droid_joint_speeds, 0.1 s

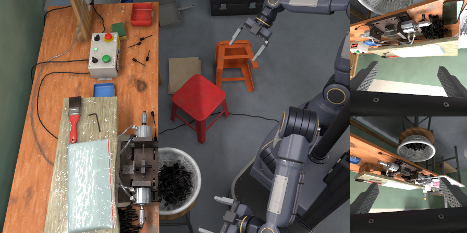R joints -9 16 -2 98 34 65 76, 441 -54 1007, 2 77 -63, -99 -6 -11, 106. L joints 76 -12 -41 107 56 86 62, 90 546 1023, 81 22 -55, -27 96 -1, 103. Torso joints 395. Camera -73 817 2208, 36 -33 -87, -72 -69 -4

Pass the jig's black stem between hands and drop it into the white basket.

[-0.12, 0.29, 0.20, -0.03, 0.07, -0.26, -0.42, 0.40, 0.02, -0.33, 0.57, 0.37, -0.03, -0.94, 0.53, 0.43, 0.000]
